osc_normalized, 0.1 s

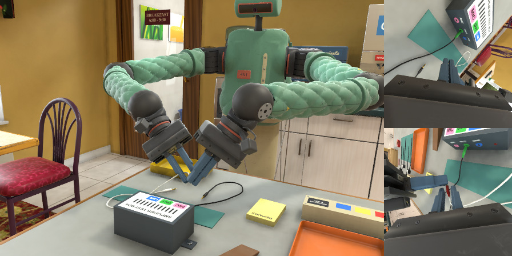R 1025 -43 67, 32 68 -66, 34 -74 -59, 16. L 1049 -23 70, 25 -53 -81, 34 -74 59, 2. Camera 1663 153 334, -93 -28 -23, -29 96 3

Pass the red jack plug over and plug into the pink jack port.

[0.000, 0.000, 0.000, 0.000, 0.000, 0.000, 0.99, 0.000, 0.000, 0.000, 0.000, 0.000, 0.000, 0.99]
